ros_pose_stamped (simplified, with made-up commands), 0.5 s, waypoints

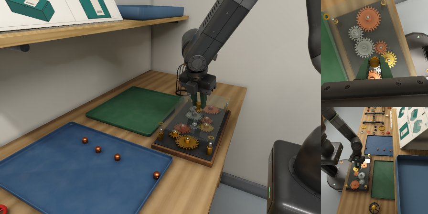R 422 -181 109, -7 -33 -94, -97 23 0, 23. Camera 263 483 428, 38 -81 -45, -90 -44 4
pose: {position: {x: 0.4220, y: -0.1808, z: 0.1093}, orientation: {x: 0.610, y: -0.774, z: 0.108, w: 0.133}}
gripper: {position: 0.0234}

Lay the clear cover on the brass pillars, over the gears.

pose: {position: {x: 0.4208, y: -0.1829, z: 0.1094}, orientation: {x: 0.606, y: -0.776, z: 0.110, w: 0.135}}
gripper: {position: 0.0000}
